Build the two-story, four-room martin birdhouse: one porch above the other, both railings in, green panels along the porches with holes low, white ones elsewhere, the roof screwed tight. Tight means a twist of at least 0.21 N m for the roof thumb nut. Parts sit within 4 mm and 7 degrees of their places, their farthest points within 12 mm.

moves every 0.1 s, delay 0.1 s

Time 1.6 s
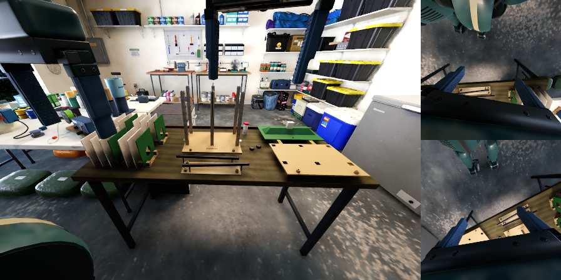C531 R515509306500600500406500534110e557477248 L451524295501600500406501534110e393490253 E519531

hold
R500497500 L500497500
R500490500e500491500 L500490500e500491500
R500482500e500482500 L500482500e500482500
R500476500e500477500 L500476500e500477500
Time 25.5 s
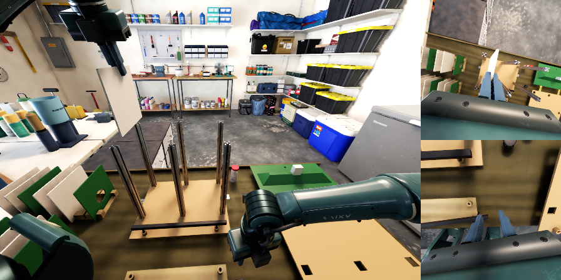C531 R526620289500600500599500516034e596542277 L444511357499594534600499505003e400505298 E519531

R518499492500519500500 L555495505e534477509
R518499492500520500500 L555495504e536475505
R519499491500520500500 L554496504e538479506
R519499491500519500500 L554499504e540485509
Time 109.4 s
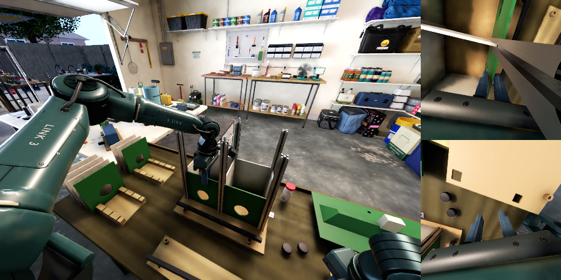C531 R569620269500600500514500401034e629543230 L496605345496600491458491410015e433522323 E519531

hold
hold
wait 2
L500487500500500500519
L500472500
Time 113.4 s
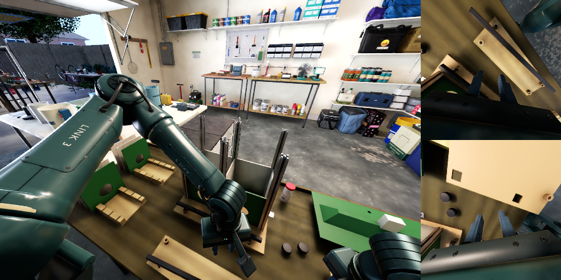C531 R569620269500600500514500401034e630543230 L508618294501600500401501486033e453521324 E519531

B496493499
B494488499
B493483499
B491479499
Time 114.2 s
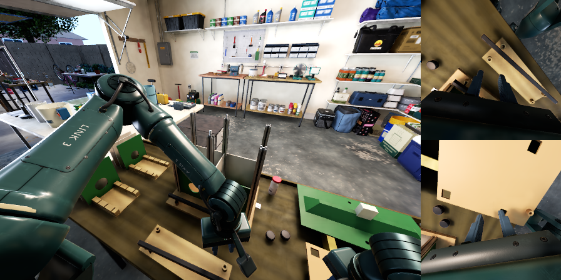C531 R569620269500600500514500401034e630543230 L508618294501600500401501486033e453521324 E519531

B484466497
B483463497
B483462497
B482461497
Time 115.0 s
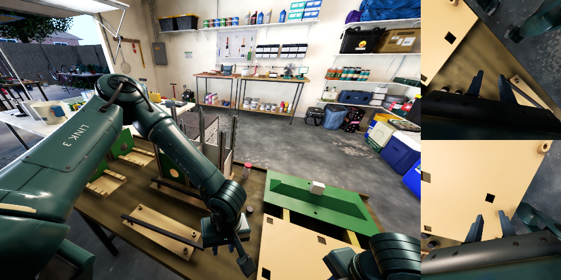C531 R569620269500600500514500401034e629543230 L508618294501600500401501486033e453521324 E519531

B483463498
B484465498
B485467497
B486469497
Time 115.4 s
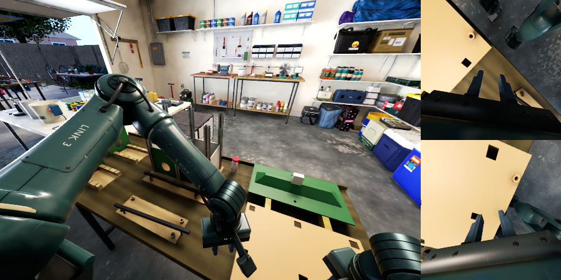C531 R569620269500600500514500401034e629543230 L508618294500600500401501486033e453521324 E519531

B487472498
B489476499
B491479499
B492483498
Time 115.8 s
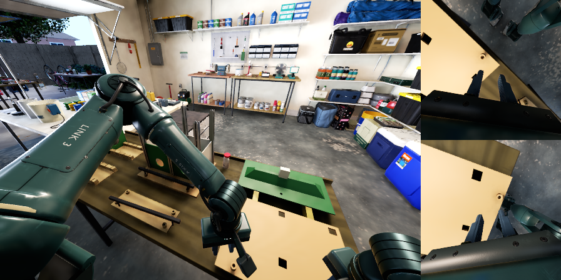C531 R569620269500600501514501401034e629543231 L508618294500600500401501486033e453521324 E519531

B494487499
B496491499
B498495500
hold
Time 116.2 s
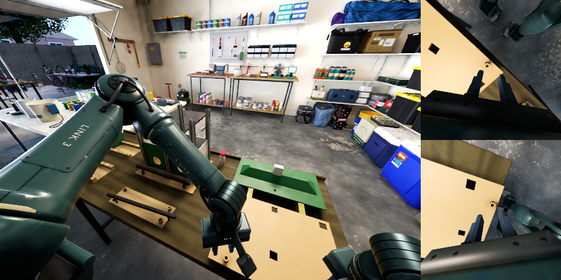C531 R569620269500600501513501401034e629543231 L508618294500600500401501486033e453521324 E519531

hold
hold
hold
hold
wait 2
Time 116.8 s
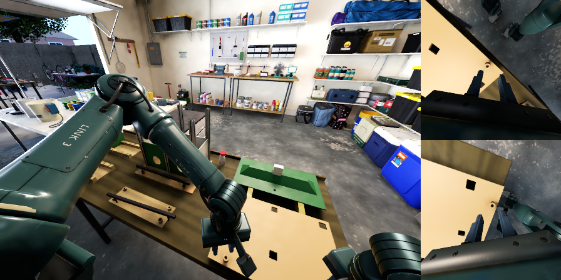C531 R569620269500600500513500401034e629543230 L508618294501600500401501486033e453521324 E519531

hold
R504509498 L504510499
R507517496500501500500 L507521498
R508521496 L507526498499501501500
R505520498500501500500 L505524499
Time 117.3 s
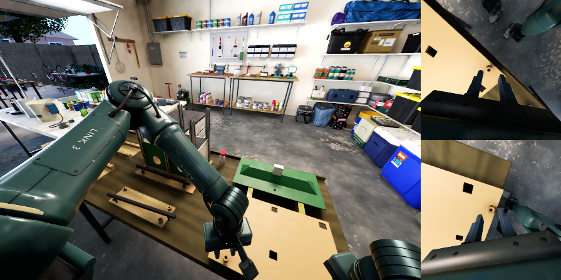C531 R571625268500600500513500401034e630546229 L510625294500600500401500487033e457526325 E519531

R502519499 L502521499
R500516500 L500518500
R500510500 L500511500
hold
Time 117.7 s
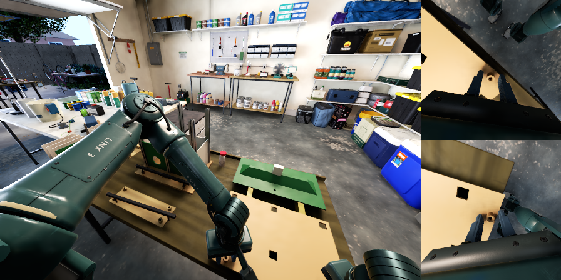C531 R572632267500600500512500401034e630549229 L511632294500600500401500487033e460532326 E519531

hold
R500499500500500500466 L500499500500500500467
hold
hold
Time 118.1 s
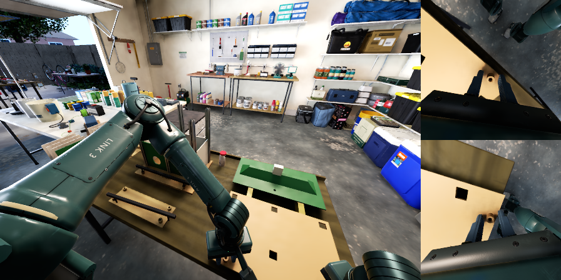C531 R572632267500600500512500401023e630549230 L511632294500600500401500487033e460532326 E519531

hold
hold
hold
hold
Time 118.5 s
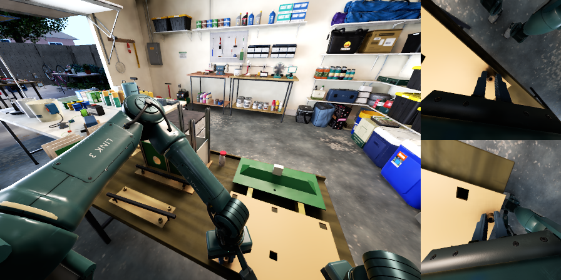C531 R572632267500600500512500401015e630549230 L511632294500600500401500487016e460532326 E519531

hold
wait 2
R500494500 L500494500
R500486501 L500486500
R499473502e501486497 L499473502e492479496
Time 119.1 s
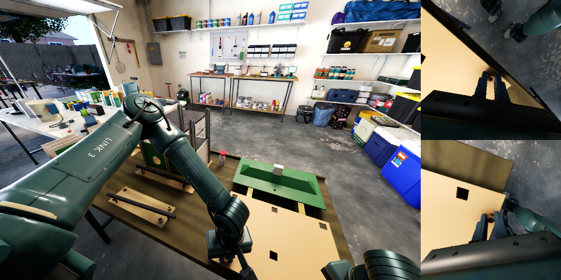C531 R572630267500600499512499401015e630548229 L511629293499600499401499487015e459530326 E519531

R496462503e501480495 L497462504
R491455508 L493455509
R486453514 L487454515501500499500
R482453519501500500500 L484454520
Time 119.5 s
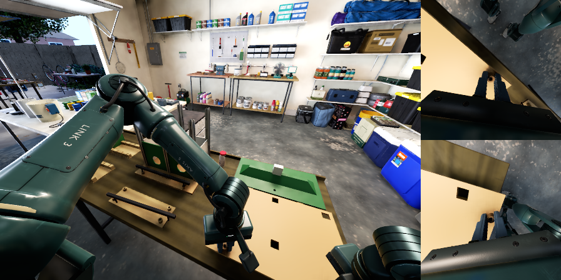C531 R568612271500600499511499401015e629539232 L508612297499600499401499488015e449519324 E519531

R481454521 L482454522501500499500
R480455521 L482454522
R480455520502500501500e487474520 L482454522501500499500e460484485
R480455520e485473519 L482455523e463486484
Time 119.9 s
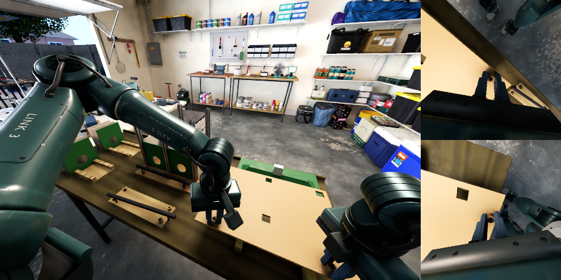C531 R561594279500600498510498401015e624529242 L500593306499600499401499489015e431511319 E519531

R480455521e484474517 L483454523501500499500e466490484
R480455521502500501500 L482454523e469493484
R480455520 L483454523500500499500e473494485
R480455520 L483454522e477494486
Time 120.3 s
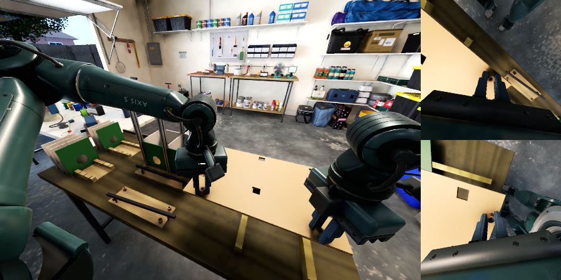C531 R553575288500600498509498400015e616519250 L492575315499600499400499490015e418508312 E519531

R480456521 L483454522e480495487
R480456522502500500500 L482455523501499499500e483496488
R479457523 L481456525501500499500e486497489
R476460525502500501500 L478459527e488498491
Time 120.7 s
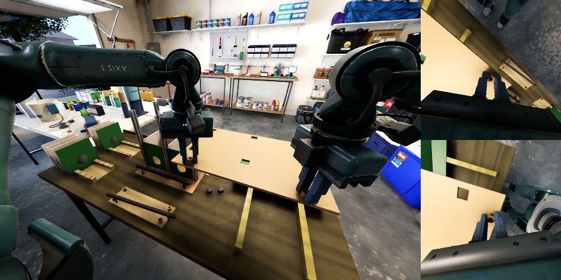C531 R545556296501600498509498400015e606509257 L484556324499600499400499491015e412506308 E519531

R474465527 L476463529e490499493
R475473526503500501500 L478471528e492501495
R479481522 L482480524e494502497
R488490513 L490489515e497501498
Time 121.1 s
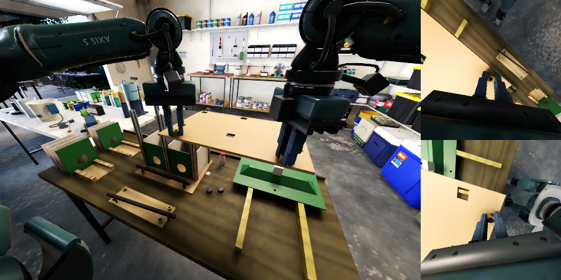C531 R535544306500600498508498400015e594504264 L475544335499600499400499492015e409506305 E519531

L497495506500499499500
R500500501
R501500501502500500500
hold
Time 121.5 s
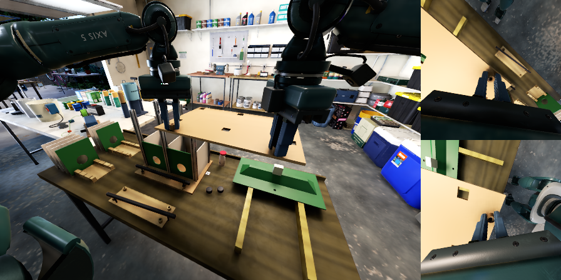C531 R534543308500600498508498400015e592503265 L474543336499600499400499492015e408506305 E519531

L501500501501499498500
R501500502505500499500 L502499501504500497500
R501500502507499498500 L503498502506500496500
R501499502506499499500 L502498501505500497500
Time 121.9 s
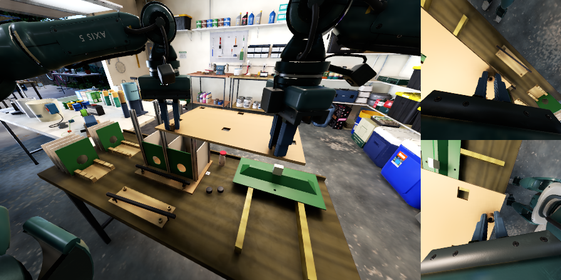C531 R534544308502600502508502400015e592503264 L474543337501600503400501492015e407506305 E519531

hold
R500500501
R500500501502500500500
hold
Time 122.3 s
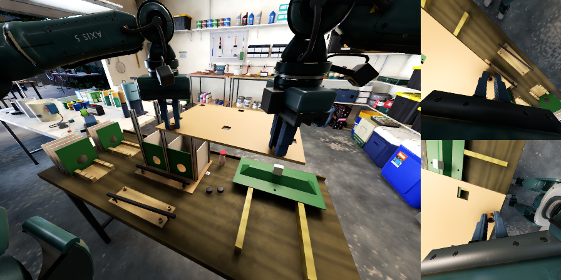C531 R534544308502600504508503400015e593502263 L474543337501600505400501492015e407506304 E519531

hold
B501502500
B503506500
B505510501
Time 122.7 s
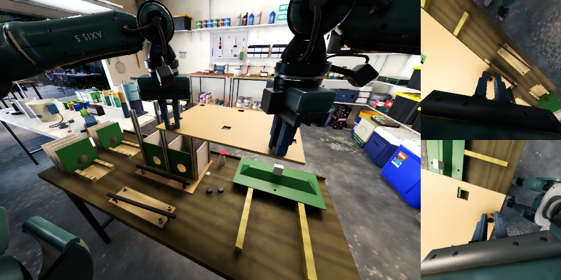C531 R534544308502600504508504400015e592502264 L474543337501600505400501492015e406506305 E519531

B506514501
B508518502
B510522502
B512526502
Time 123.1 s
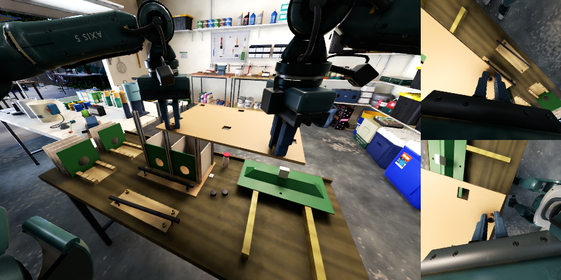C531 R534544308502600504508504400015e592502264 L474543337501600505400501492015e407506305 E519531

B513529502
B514532502
B515534503
B516536503
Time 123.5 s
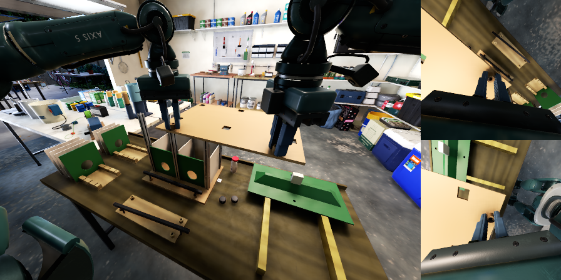C531 R534544308502600504508504400015e592502264 L474543337501600505400501492015e407506305 E519531

B517537503
B518538503
B518539503
B518540503
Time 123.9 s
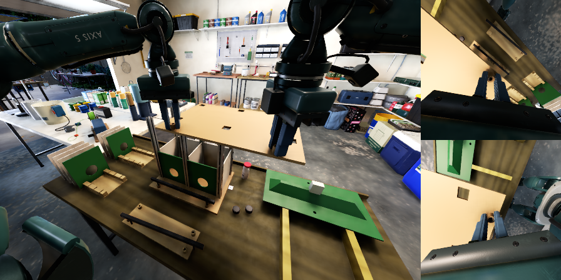C531 R534544308502600504508504400015e592502263 L474543337501600505400501492015e407506304 E519531

B518540503
B517539503
B517537503
B516536503
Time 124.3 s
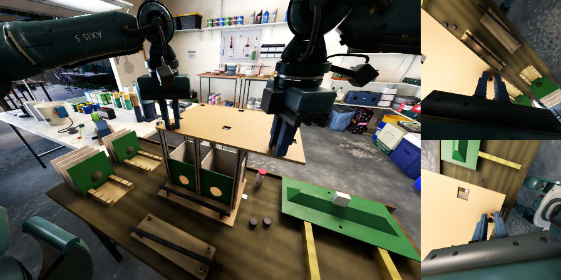C531 R534544308502600504508504400015e593502263 L474543337501600505400501492015e407506304 E519531

B516534503
B514532503
B513529502
B512526502
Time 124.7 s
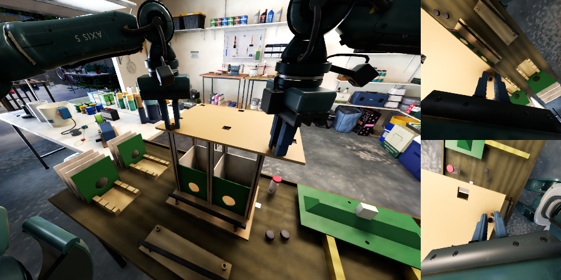C531 R534544308502600504508503400015e593502263 L474543337501600505400501492015e407506304 E519531

B511523502
B509519502
B507515501
B505511501
